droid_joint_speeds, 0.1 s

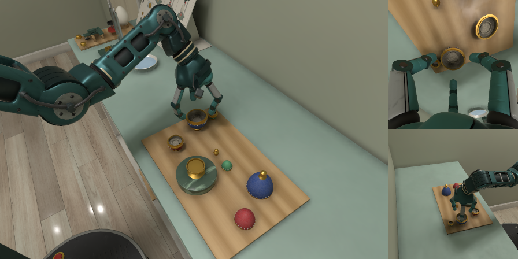R joints -22 34 72 -37 -89 -118, 577 129 87, 0 0 -100, -70 71 0, 75, tips 0 -46 152, 39 23 153, -40 23 152. Torso joints 707. Camera 384 -350 557, 24 63 -74, 91 -41 -6

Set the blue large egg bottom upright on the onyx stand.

[0.00, -0.02, -0.08, 0.00, 0.08, 0.06, 0.49, 0.000, 0.000, 0.000, 0.000, 0.000, 0.000, 0.000, 0.000, 0.000, -0.001]
